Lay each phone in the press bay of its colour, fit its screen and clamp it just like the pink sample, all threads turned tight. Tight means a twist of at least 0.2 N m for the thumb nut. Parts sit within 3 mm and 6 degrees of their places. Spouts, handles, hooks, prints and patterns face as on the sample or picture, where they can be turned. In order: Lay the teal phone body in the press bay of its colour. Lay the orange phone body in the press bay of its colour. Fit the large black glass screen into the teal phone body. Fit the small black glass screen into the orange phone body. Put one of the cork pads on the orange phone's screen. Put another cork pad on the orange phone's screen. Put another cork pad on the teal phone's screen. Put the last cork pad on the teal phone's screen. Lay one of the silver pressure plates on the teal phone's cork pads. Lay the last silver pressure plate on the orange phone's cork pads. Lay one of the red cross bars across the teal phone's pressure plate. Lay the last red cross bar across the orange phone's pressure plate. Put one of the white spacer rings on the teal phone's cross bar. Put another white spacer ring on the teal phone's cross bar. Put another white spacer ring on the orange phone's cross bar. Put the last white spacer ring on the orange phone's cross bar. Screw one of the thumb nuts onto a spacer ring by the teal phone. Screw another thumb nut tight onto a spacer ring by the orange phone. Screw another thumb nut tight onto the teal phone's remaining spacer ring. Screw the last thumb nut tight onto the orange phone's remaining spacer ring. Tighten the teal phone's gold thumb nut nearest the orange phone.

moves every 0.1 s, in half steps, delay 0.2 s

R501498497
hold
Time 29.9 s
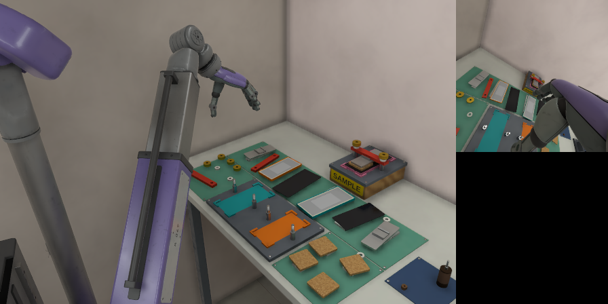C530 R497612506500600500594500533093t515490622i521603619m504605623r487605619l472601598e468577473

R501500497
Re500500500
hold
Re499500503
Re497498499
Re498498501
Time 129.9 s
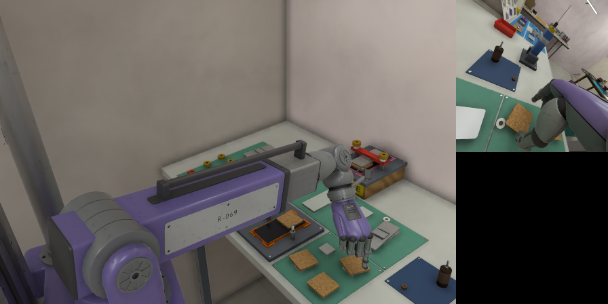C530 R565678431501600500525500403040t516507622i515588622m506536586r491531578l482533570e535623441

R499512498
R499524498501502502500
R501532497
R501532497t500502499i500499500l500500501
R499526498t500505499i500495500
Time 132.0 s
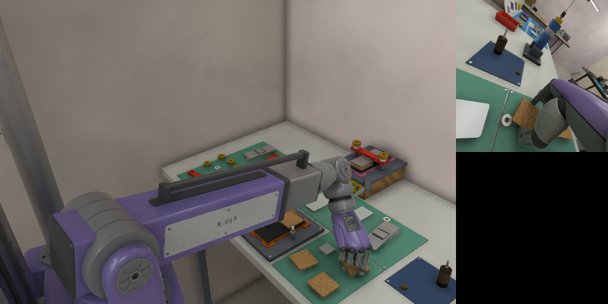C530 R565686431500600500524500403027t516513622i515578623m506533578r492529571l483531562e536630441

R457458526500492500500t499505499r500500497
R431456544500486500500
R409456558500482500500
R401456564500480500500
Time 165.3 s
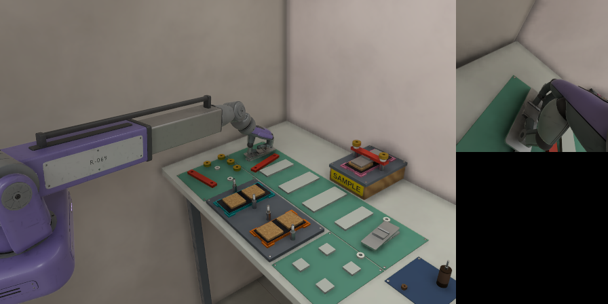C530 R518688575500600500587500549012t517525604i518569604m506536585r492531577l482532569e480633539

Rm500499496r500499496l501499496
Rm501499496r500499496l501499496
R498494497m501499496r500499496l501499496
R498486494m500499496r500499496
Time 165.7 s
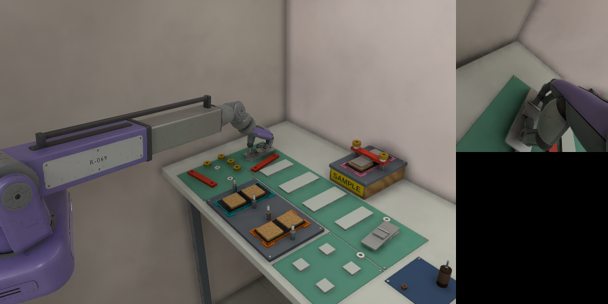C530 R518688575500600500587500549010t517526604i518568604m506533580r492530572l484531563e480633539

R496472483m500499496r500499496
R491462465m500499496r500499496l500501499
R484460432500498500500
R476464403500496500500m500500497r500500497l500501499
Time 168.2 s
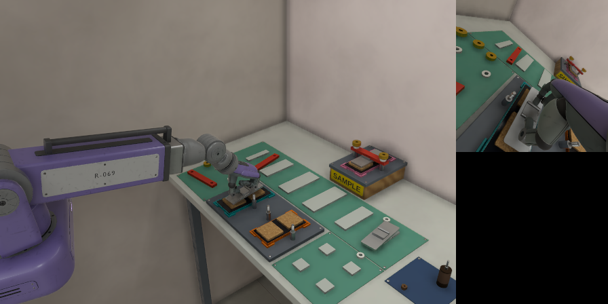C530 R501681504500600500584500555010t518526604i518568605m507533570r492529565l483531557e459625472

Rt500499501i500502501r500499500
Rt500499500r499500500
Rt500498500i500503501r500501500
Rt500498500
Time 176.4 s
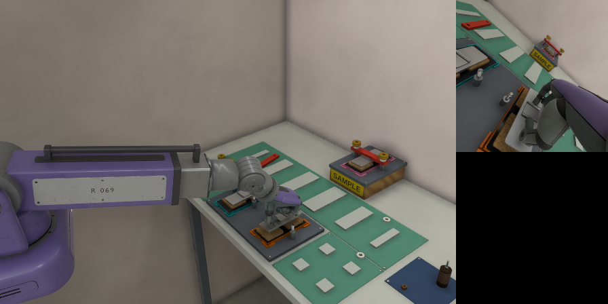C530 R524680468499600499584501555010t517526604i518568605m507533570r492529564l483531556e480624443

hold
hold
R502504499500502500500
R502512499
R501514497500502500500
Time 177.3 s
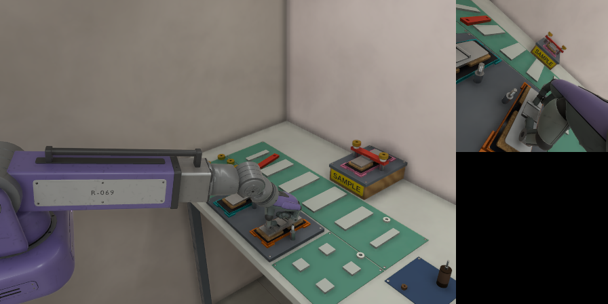C530 R525684467499600499584501554010t517526604i517568605m507533570r492529564l483531556e480627443

Rt500498500i500501500r500500499l499500500
Rr500500499l500500501
Rt500497500i500503500l500500501
Rt499496501i499505500m500500505r500500503l500500502
Rm500501510r499501506l500500508
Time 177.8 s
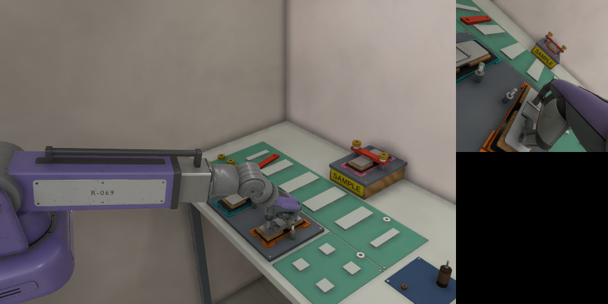C530 R524684467499600499584501554013t517524604i517570605m507533570r492529564l483531556e480627443

Rm500502511l500499508
Rm499503510l500501508
Rm499503507r500501503
Rt500501500r500501503l500501503
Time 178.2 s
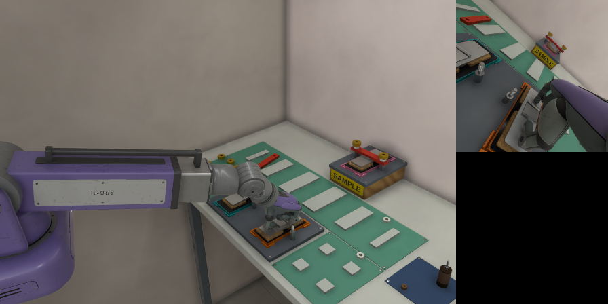C530 R524684467499600499584501554020t516520605i517575605m507534582r492530571l482530564e480627443

Rm500501502r500501503l500501502
Rr500501503l500501502
Rm500500501l500501502
Rr500500502l500501502
Rl500500503
R497488502t501503499i501496500
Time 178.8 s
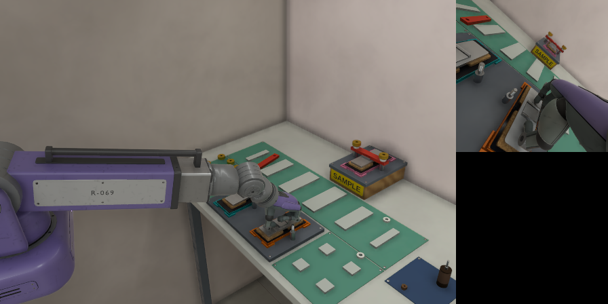C530 R524684467499600499584501554020t516521605i517575605m506536586r492532577l482532568e480627443

R494470509i500497499
R482462531500498500500t501509497i502490496m500499497r500499497l501500498
R463466560500496500500t500501499i500498500m500500501r499500500l501501500
R443474588501494502500t500503499i500496499m500501500r500500499l501500500
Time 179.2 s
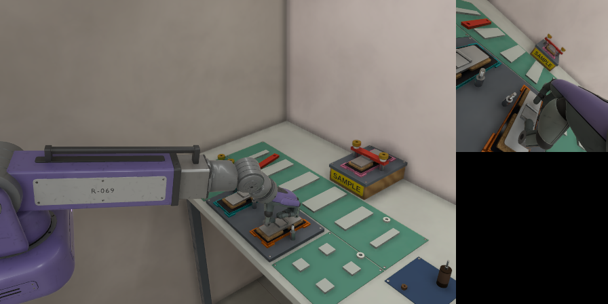C530 R523679470499600499584501554013t517525604i517571604m506536586r492531577l482532570e478624445

R430482601501492502500t500497501i499503502m500501502r500500501l500500502
R421488605500492500500
R417492606502492499500
R414492602503492501500t500499500
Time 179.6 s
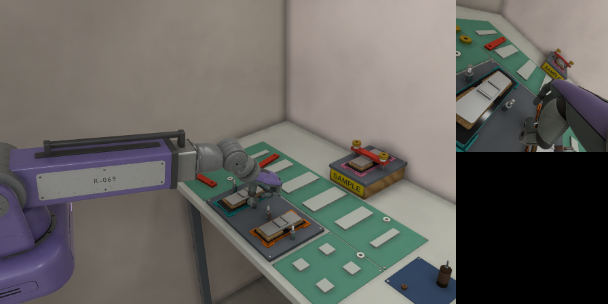C530 R512675487499600499582502558012t517526604i517570605m506536586r492531578l482532570e471621456

R416492601501492502500
R415500600501492502500
R413512601501490502500
R414522598503490501500
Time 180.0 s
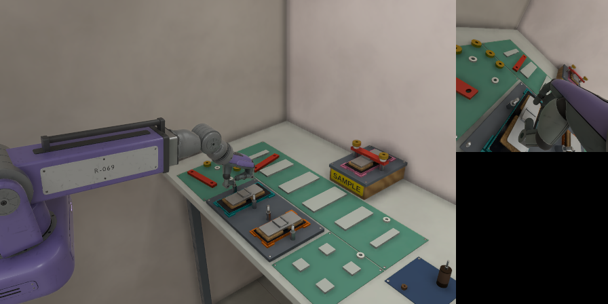C530 R494674509499600499579502562014t517524604i517571605m506536587r492531578l482532571e457619472

R413528594503492501500
R419528580503494501500
R429524564501494502500
R448518544
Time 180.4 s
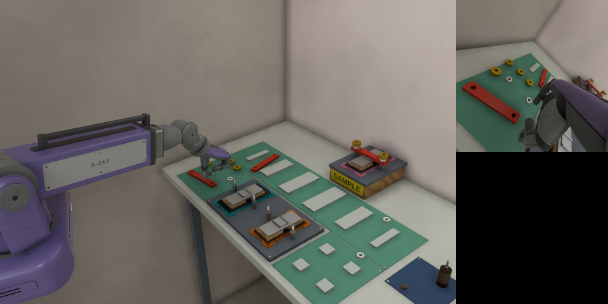C530 R476679529499600499575501566014t517524604i517571605m506536587r492531578l482532571e443623488

R466512528501496502500
R481504515
R492500506
R496500501
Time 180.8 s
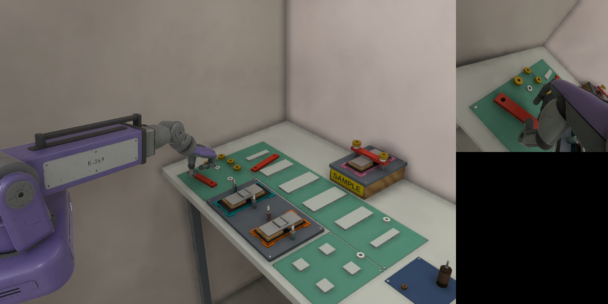C530 R466683538499600499573501569014t517524604i517571605m506536587r492531578l482532571e435626496

hold
hold
hold
R502512499502500499500
R502526499
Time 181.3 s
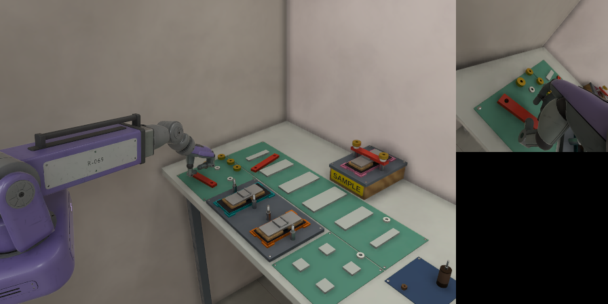C530 R465683538499600499573501569014t517524604i517571605m506536587r492531578l482532571e434627497

R501532497502500499500
R501532497t500502500i500498500
R501526497t500505500i500495500
R501518497
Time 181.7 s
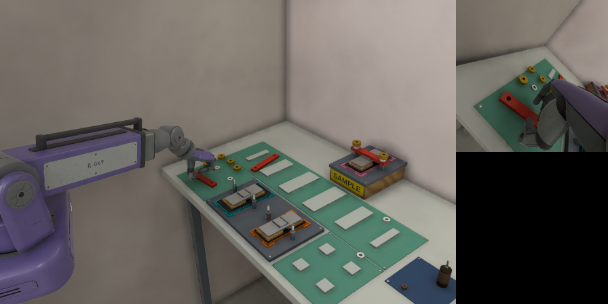C530 R465688538499600500572500569014t517524604i517571605m506536587r492531578l482532571e434630497

R501508497i501495499
Rt500502500i501495499
Rt500502500
Rt500499500i500500501
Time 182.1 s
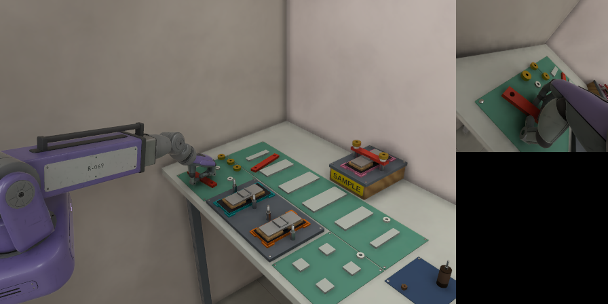C530 R466691538500600500573500569008t517529604i518566605m506536587r492531578l482532571e434634496

R499500498t500500499i500499500m500500499r500500498l501500499
Rt500502498i500497499m500498496r500499496l502500497
Rr500499496l502499496
Rt501504499i501496499m500498496r500499496l502499496
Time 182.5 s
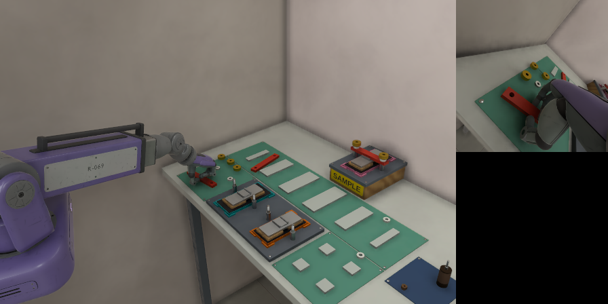C530 R466692538500600500573500569006t517529603i518564604m506536585r492531577l482532569e434634496

Rm500498496r500499496l501499496
Rm500498496r500499496l501499496
Rm500499496r500499496l501500497
R499496498m500499496r500499496l501500497
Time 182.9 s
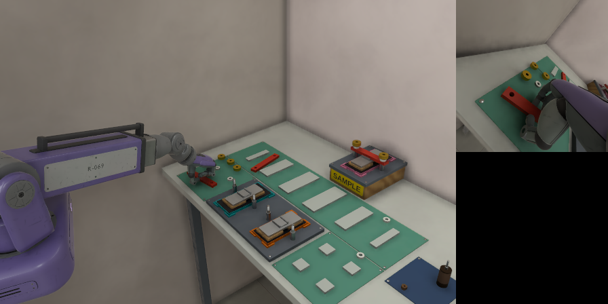C530 R465692538500600500573500569003t518531604i519564604m506533581r492530573l483530564e434634496

R501490497m500499496r500499496
R506476494
R514458486500502500500i500495498m500500497r500500497l500501499
R531444467500506500500
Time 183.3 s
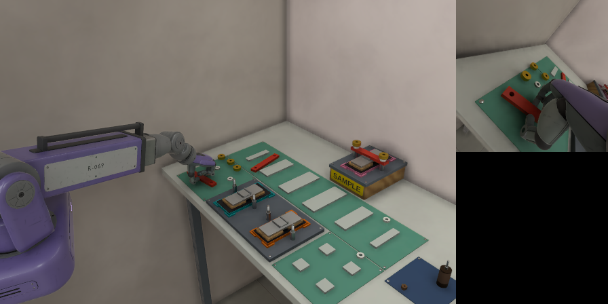C530 R466691538500600500572500569002t518531604i519564605m506532576r492529569l483530560e434633496

R553432446500508500500
R571436429500510500500t499502498m500501499r500500497
R580450421500512500500
R585468415500512500500
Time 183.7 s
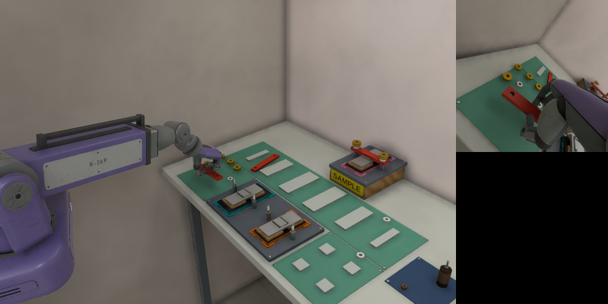C530 R474679530499600500575500566002t518531604i518564605m506532574r492529567l483531559e439625491

R589486410499512498500
R581496415499512498500
R566502430499510498500
R548506449499508498500
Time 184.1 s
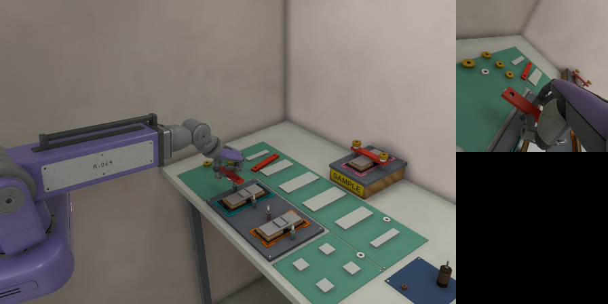C530 R491673513499600500581500559003t518531604i518564605m506533573r492529566l483531559e451619479

R528510470
R513510484500502500500
R506506491
R502502496
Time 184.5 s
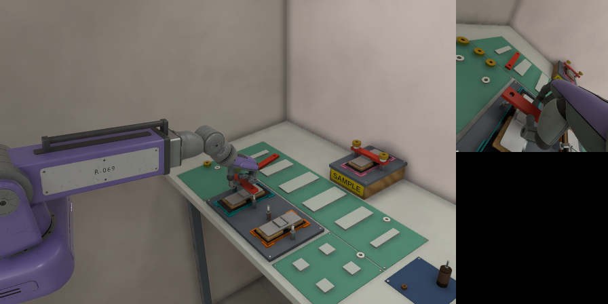C530 R500675504499600500583500556003t518531604i518564605m506533573r492529566l483531559e459620472

R499500498
hold
hold
hold
hold
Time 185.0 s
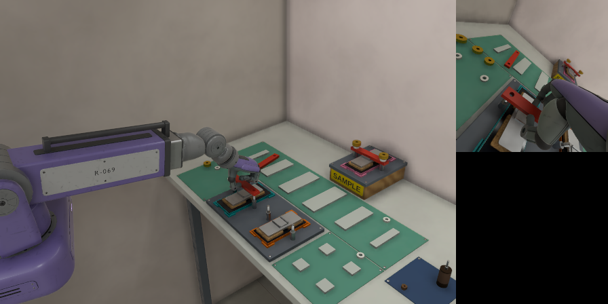C530 R501676504499600500583500555003t518531604i518564605m506533573r492529566l483531559e459621471

R499500498500502500500
R498502497
R498508497
R501514497
R501516497
R499516498
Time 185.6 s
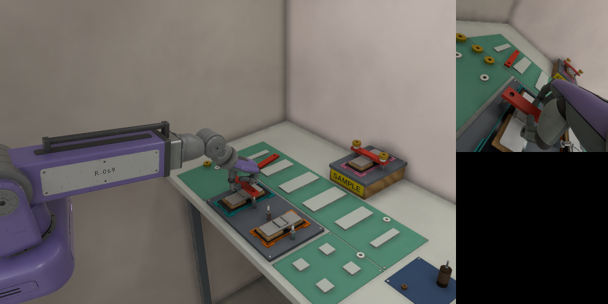C530 R500677504499600500584500555003t518531604i518564605m506533573r492529566l483531559e459622471

R499514498
R499512498t500502499i501496498
R501508497t500501500i500499500r500500499
Rt500499500i500501500r499500500l499500500
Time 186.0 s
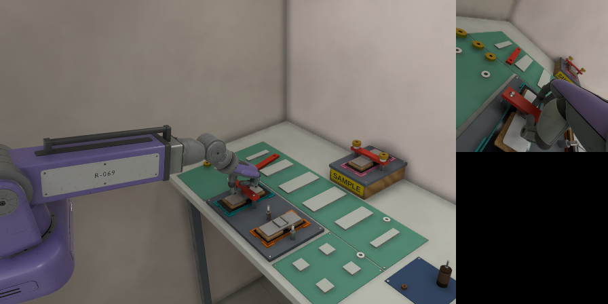C530 R501681504499600500584500555003t518531604i518564605m506533573r492529566l483531559e459625471

Rr499500500l500500499
R499498498t500499499i500501500r501500500l501500500
Rt500499500i500501500r501500500l501500500
Rt500497500i499503500
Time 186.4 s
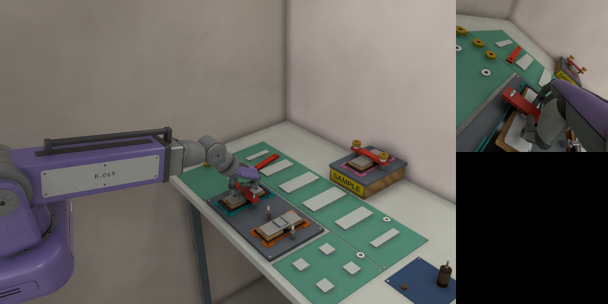C530 R501682503499600500584500555004t518530605i518565605m506533573r492529566l482531558e459626471

Rt500494501i499507500m500501504r499500503l500500503
Rt499495500i499505500m500501503r499500505l500500505
Rm500500507r499502509l500500507
Rt500500499m500501505l500501507
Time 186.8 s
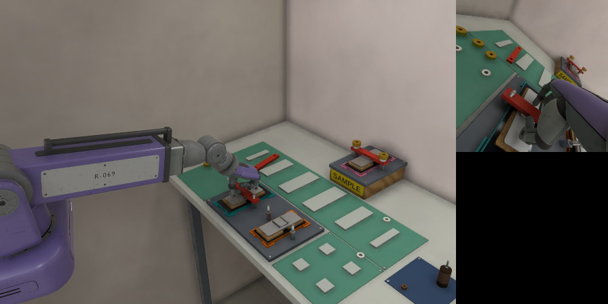C530 R501682504499600500584500555010t518526604i517569605m506533574r493529567l483531559e459626471

Rr499502505l500501506
Rm500501503l500501505
Rm500501503r500501502l500501502
Rm500501503l500501502
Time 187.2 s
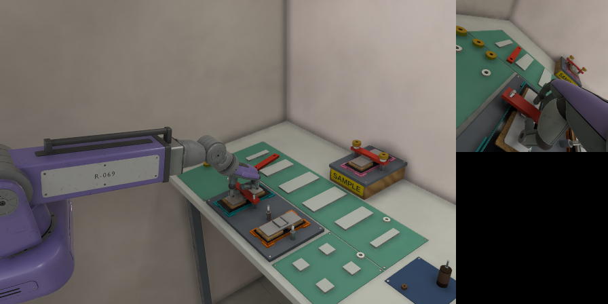C530 R501682504499600500584500555014t517524604i517572605m507534581r491531577l482531569e459626471

Rm500501503
Rm500501503
Rm500501503
R502488503500504500500t500501500i500499500
R506472513498512501500t500503499i501496499m499500500r500499498l500500499
R513464534498526501500t500501500i500499500m500500501r500500499l500500501
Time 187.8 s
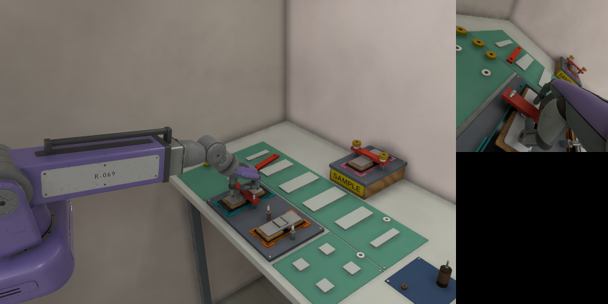C530 R501682504499600500584500554015t517524604i517572605m507536586r491532579l482532570e459625472

R523468564498546501500t500502500i500498500m500501500r500500499l500500501
R532480589498564501500t500500501i500500501m500501501
R537496603500574500500
R539510606500580500500
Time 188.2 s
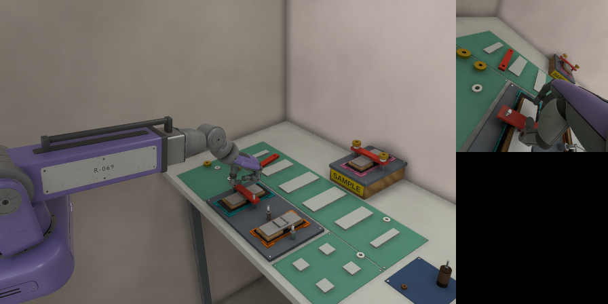C530 R503676511498600499592502538012t517526604i517570605m506536586r491532578l482532570e460621481

R539516606501580502500
R540518608501578502500
R538518604501576502500
R533516593500568500500
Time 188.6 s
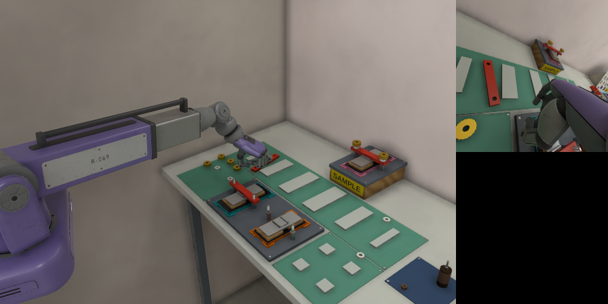C530 R511677533497600500599503484012t517526604i518570606m506537587r491532578l482532570e468623515

R526514576500556500500
R519512550503540501500
R511508531504526502500
R506504516501514502500
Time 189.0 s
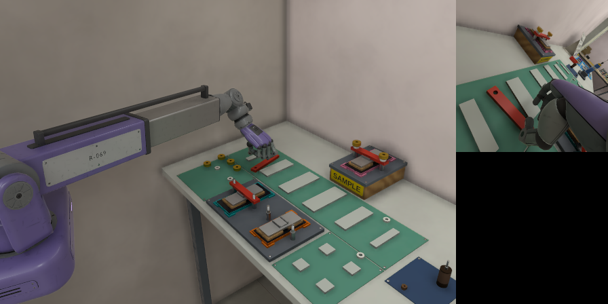C530 R518682554497600502578504437012t517526604i518570606m506537587r491532578l482532570e482627549

R503500508501506502500
R502498503503502501500
hold
hold
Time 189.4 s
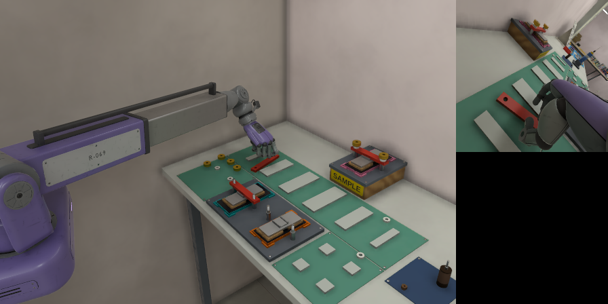C530 R520683558496600503571505430012t517526604i518570606m506537587r491532578l482532570e484628553

R498498497500500500500
hold
R499500498
R499510498
R499522498
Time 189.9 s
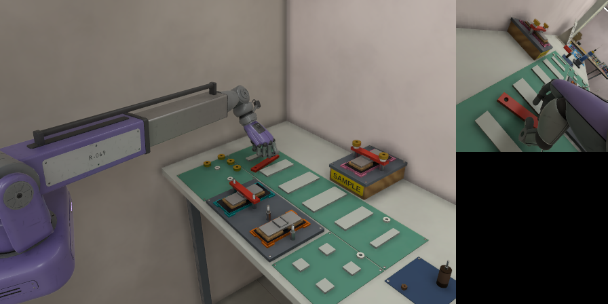C530 R520683558496600504571506430012t517526604i518570606m506537587r491532578l482532570e484628553

R499528498
R499528498t500502500i500498500
R498524497t500505500i500495499
R498516497i500495499
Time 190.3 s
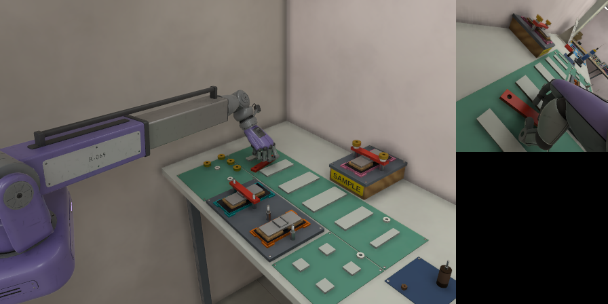C530 R520688558496600504571506430012t517526604i518570606m506537587r491532578l482532570e484631553

Ri501495499
R499500498t500502500i501495499
Rt500499499i500499499m500499499
Rt500501498i500497498m500498496r500499496l501500497
